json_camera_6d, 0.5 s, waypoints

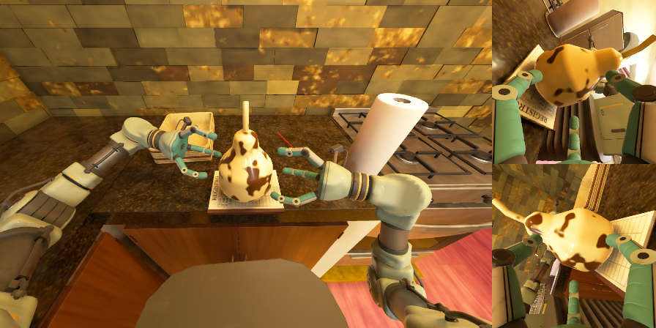R 95 22 425, -90 -16 41, 10 84 53, 108, tips 0 -62 146, 54 31 147, -54 31 147. L -102 -26 476, 96 28 -9, 17 -77 -61, 107, tips 0 62 147, 53 -31 147, -53 -31 147. Camera 435, 0 -74 -67
{"right": {"position": [0.095, 0.022, 0.425], "rotation": [0.431, -0.520, 0.737, 0.098, 0.839, 0.535], "gripper": 0.108, "thumb": [0.000, -0.062, 0.146], "index": [0.054, 0.031, 0.147], "middle": [-0.054, 0.031, 0.147]}, "left": {"position": [-0.102, -0.026, 0.476], "rotation": [0.239, -0.567, 0.789, 0.174, -0.774, -0.609], "gripper": 0.107, "thumb": [0.000, 0.062, 0.147], "index": [0.053, -0.031, 0.147], "middle": [-0.053, -0.031, 0.147]}}

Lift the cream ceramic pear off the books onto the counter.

{"right": {"position": [0.060, 0.017, 0.435], "rotation": [0.431, -0.520, 0.737, 0.098, 0.839, 0.534], "gripper": 0.108, "thumb": [0.000, -0.062, 0.146], "index": [0.054, 0.031, 0.147], "middle": [-0.054, 0.031, 0.147]}, "left": {"position": [-0.064, -0.013, 0.467], "rotation": [0.238, -0.567, 0.789, 0.174, -0.774, -0.609], "gripper": 0.108, "thumb": [0.000, 0.062, 0.146], "index": [0.054, -0.031, 0.146], "middle": [-0.054, -0.031, 0.146]}}
